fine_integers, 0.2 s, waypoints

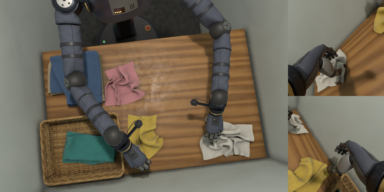R 782 -126 201, 21 12 -97, 91 35 24, 60, tips 15 9 125, 21 84 125, 4 84 125, -13 85 122, -27 83 111. L 770 216 112, 21 3 -98, -91 36 -19, 46, tips 15 -17 124, 21 -78 126, 4 -79 125, -13 -79 122, -27 -81 109. Base. Camera 615 -68 1169, -9 3 -100, 31 95 0
78195,-12599,20086,17037,24875,3334,5985,1508,929,12450,2082,8434,12541,369,8396,12532,-1270,8492,12173,-2661,8333,11074,77004,21568,11186,-16712,24255,-1433,4609,1502,-1714,12432,2072,-7769,12568,360,-7878,12508,-1261,-7875,12187,-2743,-8075,10944,0,0,0

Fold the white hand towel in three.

78207,-12628,20083,17038,24877,3334,6004,1520,898,12451,2080,8385,12535,371,8336,12552,-1272,8473,12172,-2704,8658,10935,77931,24483,9159,-15059,25186,-723,4157,1502,-2214,12432,2072,-7469,12568,460,-7878,12508,-1262,-7662,12186,-2747,-7861,10946,-1,0,2
